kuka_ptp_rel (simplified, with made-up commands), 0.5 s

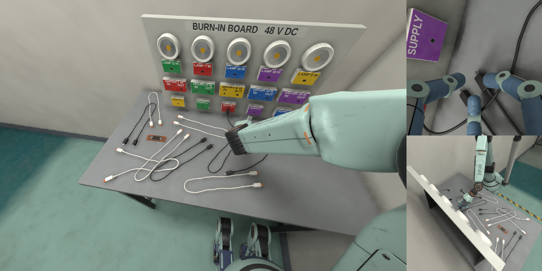R joints -26 8 128 74 -37 136, 500 98 837, 74 -22 -64, -61 19 -77, 26, tips 0 -21 147, 18 11 146, -18 10 146. Torso joints 87. Base. Head 10 54. Camera 74 223 1323, 58 10 -80, 17 -99 0

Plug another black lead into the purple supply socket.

PTP_REL {A1 0.62, A2 3.00, A3 -0.83, A4 -2.18, A5 -0.71, A6 3.36}
GRIP(17.9)
SET_thumb({thumb_x 0.0, thumb_y 4.4, thumb_z -1.8})
SET_index({index_x -5.3, index_y -3.3, index_z -2.1})
SET_middle({middle_x 5.2, middle_y -3.4, middle_z -2.1})
